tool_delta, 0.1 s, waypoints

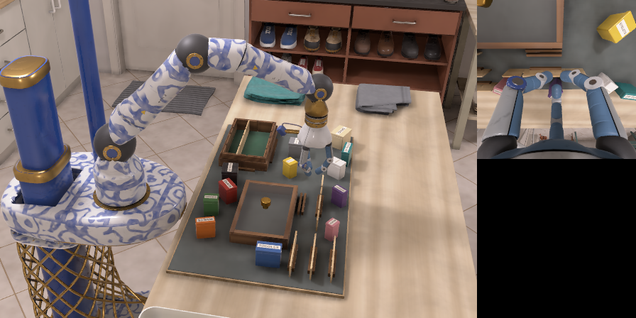R 208 918 1337, 1 100 0, 66 -1 75, 16, tips 0 -16 146, 14 8 147, -14 8 147. Base. Camera 1038, 0 55 83, 100 0 0

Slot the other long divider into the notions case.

R465486505499495503501i500500500m500500500 B500500500
